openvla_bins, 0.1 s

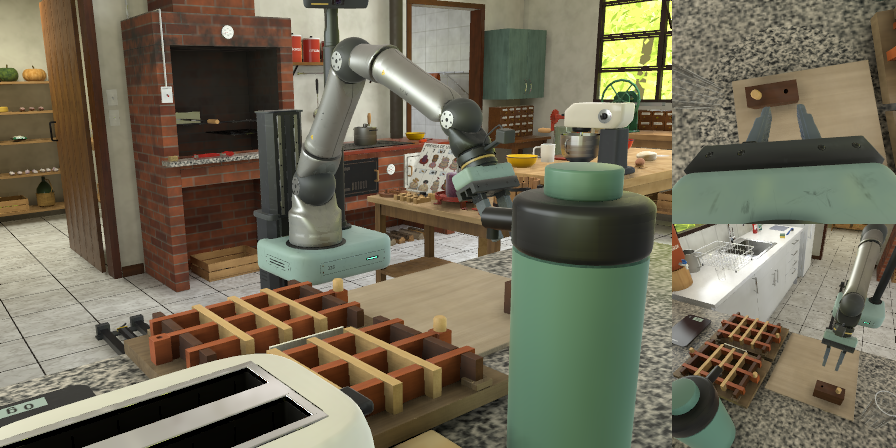R 296 14 1056, 30 93 -24, -84 14 -52, 36. Base. Camera 395, -3 -98 -22

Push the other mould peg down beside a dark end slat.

138 132 131 128 125 126 84 128 128 128
